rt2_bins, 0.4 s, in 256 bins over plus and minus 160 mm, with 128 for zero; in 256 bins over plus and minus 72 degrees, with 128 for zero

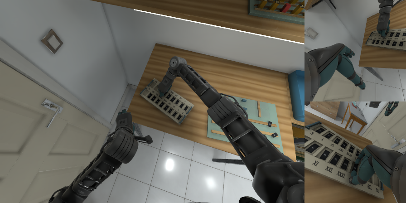R 562 -195 15, 0 0 -100, -51 86 0, 18, tips 17 22 108, 18 64 109, 7 45 63, -10 43 55. L 368 48 179, 0 0 -100, -100 0 0, 96, tips 15 12 123, 21 -106 124, 4 -106 125, -13 -107 122. Base. Head -15 66. Camera 217 -16 757, 39 -11 -92, -27 -96 0

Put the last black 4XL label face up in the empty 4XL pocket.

0 128 128 130 128 128 128 204 128 124 129 127 135 130 128 128 128 128 128 128 128 128 128 128 128 128 0 128 128 128 128 128 128 128 128 128 128 128 128 128 128 128 128 128
